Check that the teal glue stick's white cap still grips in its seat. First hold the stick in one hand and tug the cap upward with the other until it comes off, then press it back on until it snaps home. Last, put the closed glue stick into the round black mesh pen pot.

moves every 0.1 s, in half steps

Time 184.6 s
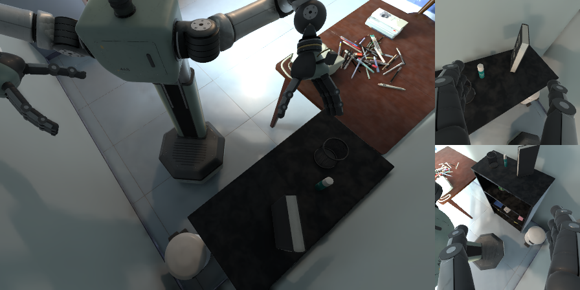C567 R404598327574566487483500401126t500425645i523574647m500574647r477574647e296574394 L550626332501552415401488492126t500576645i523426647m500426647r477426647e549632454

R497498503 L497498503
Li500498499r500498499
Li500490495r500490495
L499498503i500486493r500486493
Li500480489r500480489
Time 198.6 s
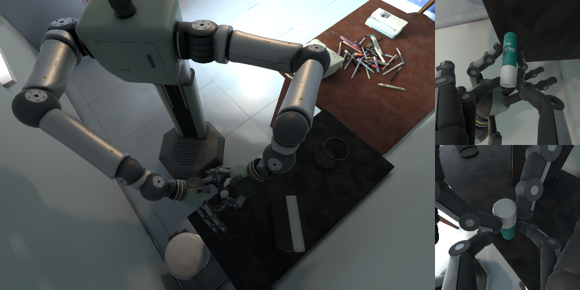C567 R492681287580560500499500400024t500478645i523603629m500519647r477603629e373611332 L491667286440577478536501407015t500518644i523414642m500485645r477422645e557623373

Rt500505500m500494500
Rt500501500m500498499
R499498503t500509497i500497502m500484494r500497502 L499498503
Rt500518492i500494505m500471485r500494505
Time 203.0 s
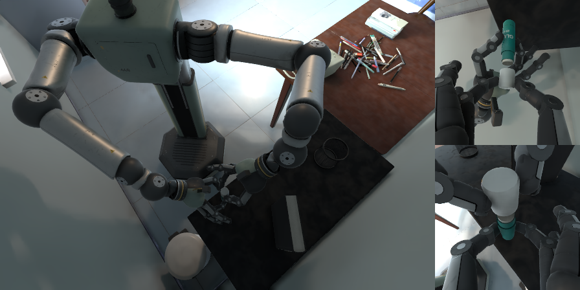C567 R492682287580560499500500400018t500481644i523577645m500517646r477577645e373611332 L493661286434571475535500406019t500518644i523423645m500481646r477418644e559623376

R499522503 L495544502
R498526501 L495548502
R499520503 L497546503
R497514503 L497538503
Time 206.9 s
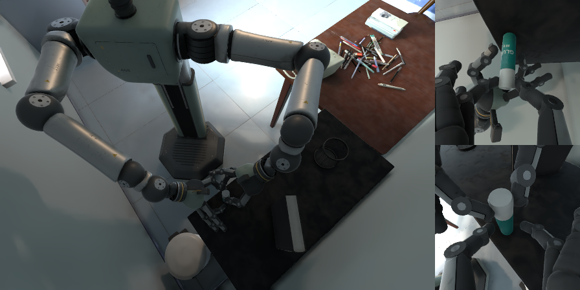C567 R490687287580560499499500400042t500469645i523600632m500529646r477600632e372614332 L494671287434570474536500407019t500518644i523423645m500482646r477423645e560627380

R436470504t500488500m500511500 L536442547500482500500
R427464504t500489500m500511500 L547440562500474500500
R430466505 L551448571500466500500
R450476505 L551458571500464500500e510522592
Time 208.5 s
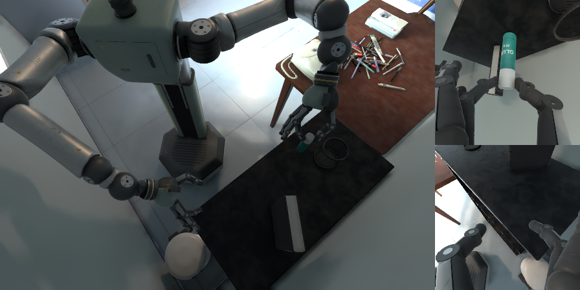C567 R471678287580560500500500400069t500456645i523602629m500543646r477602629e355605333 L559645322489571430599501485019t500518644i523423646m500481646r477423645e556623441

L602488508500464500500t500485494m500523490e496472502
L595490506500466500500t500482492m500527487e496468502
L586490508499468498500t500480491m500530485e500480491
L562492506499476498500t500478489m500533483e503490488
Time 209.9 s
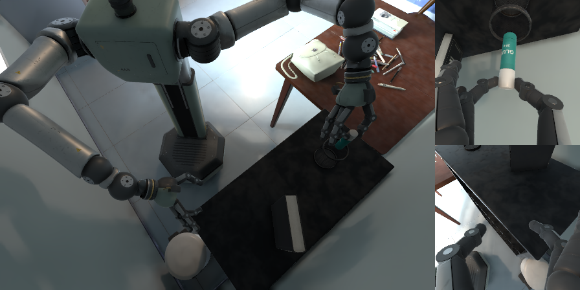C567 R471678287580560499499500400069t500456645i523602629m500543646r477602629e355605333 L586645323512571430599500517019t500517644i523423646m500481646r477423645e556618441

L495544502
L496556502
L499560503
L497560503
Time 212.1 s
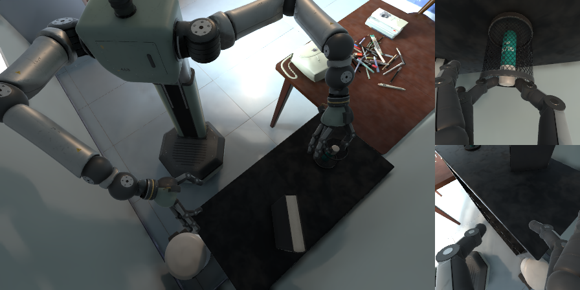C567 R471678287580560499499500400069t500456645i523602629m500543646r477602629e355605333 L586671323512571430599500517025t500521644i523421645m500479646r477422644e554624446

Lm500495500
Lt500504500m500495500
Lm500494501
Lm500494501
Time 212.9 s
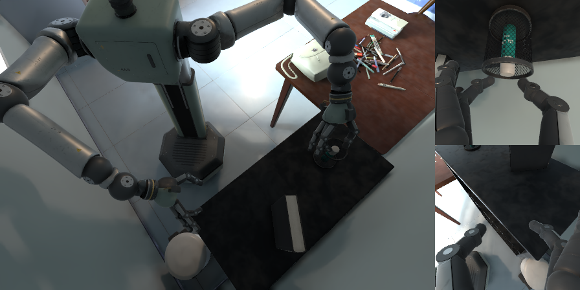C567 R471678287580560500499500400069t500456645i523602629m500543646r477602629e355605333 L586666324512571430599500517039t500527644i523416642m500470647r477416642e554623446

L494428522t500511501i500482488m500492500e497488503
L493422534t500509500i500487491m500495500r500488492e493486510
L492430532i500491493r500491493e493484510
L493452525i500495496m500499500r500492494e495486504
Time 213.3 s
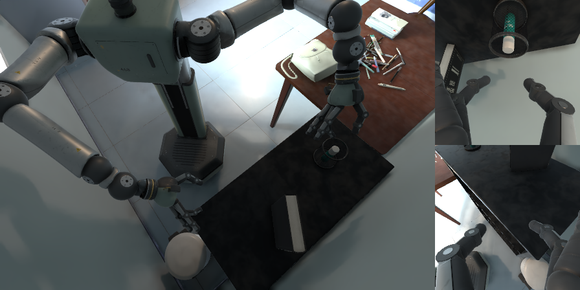C567 R471678288580560499500500400069t500456645i523602629m500543646r477602629e355605333 L585651330512571430599500517054t500536645i523400631m500465647r477401632e552620448

L495474513e499494498
L498490505i500498498
hold
hold
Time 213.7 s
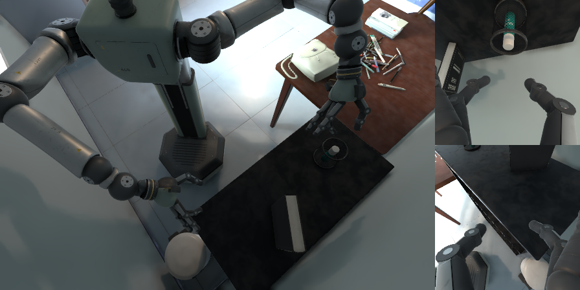C567 R471678287580560500500500400069t500456645i523602629m500543646r477602629e355605333 L585649330512571430599500517055t500537645i523398629m500465647r477398629e552619448

hold
hold
hold
hold
hold
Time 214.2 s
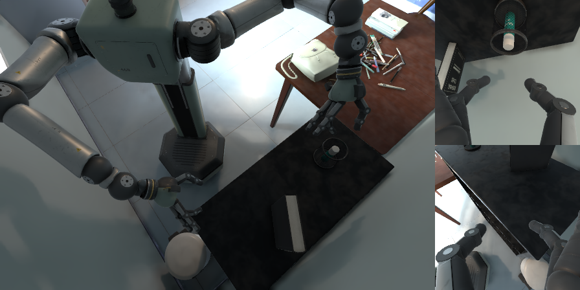C567 R471678287580560499499500400069t500456645i523602629m500543646r477602629e355605333 L585649331512571430599500517055t500537645i523398629m500465647r477398629e552619449

hold
hold
hold
hold
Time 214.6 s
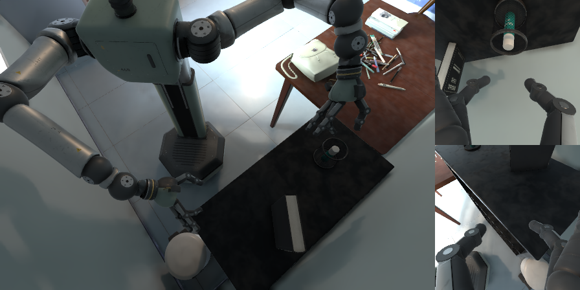C567 R471678287580560499499500400069t500456645i523602629m500543646r477602629e355605333 L585649331512571430599500517055t500537645i523398629m500465647r477398629e552619449

done
